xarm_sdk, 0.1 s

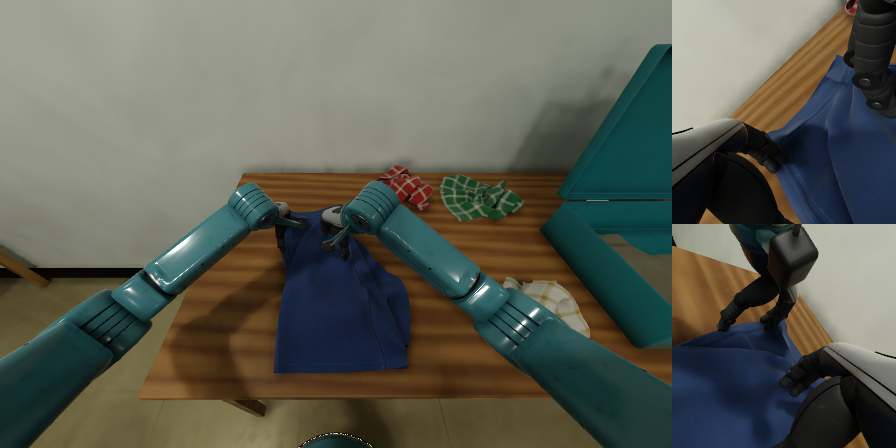R 560 2 62, 0 0 -100, 88 47 0, 75, tips 15 2 124, 21 92 125, 4 92 125. L 615 141 32, 0 0 -100, -100 -4 0, 74, tips 15 -2 124, 21 -91 125, 4 -91 125. Base. Head 0 46. Camera 183 0 520, 70 0 -72, 0 -100 0
right.set_servo_cartesian([560.4, 1.7, 62.3, 180.0, 0.0, 117.9])
right.set_gripper_position(662)
right.move_thumb(14.9, 2.0, 124.5)
right.move_index(21.3, 91.7, 125.3)
right.move_middle(4.3, 91.9, 125.0)
left.set_servo_cartesian([615.3, 141.3, 31.9, 179.8, 0.0, -87.6])
left.set_gripper_position(659)
left.move_thumb(14.9, -1.9, 124.2)
left.move_index(21.4, -91.1, 125.4)
left.move_middle(4.0, -91.4, 125.0)
base.move(0.0, 0.0, 0.0)
head.move(0.0, 45.9)

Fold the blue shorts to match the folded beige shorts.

right.set_servo_cartesian([560.5, 3.0, 57.3, 180.0, 0.0, 117.9])
right.set_gripper_position(658)
right.move_thumb(14.9, 2.1, 124.5)
right.move_index(21.3, 91.0, 125.2)
right.move_middle(4.4, 91.2, 125.0)
left.set_servo_cartesian([614.7, 141.2, 23.6, 179.9, 0.0, -87.7])
left.set_gripper_position(658)
left.move_thumb(14.9, -2.2, 124.1)
left.move_index(21.4, -91.0, 125.4)
left.move_middle(4.0, -91.2, 125.0)
base.move(0.1, 0.0, 0.0)
